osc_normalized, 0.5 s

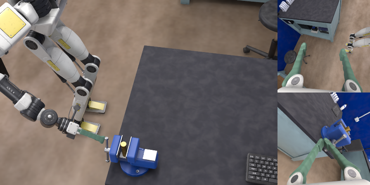R 438 -723 976, 91 0 -42, 37 -50 79, 0. L 327 448 1317, 38 -56 -73, -92 -20 -33, 124. Camera 887 -1603 2518, -17 59 -79, 98 21 -6

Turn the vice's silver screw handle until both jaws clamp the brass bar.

[0.185, 0.001, 0.021, 0.000, 0.000, 0.000, 1.00, 0.000, 0.000, 0.000, 0.000, 0.000, 0.000, -1.00]
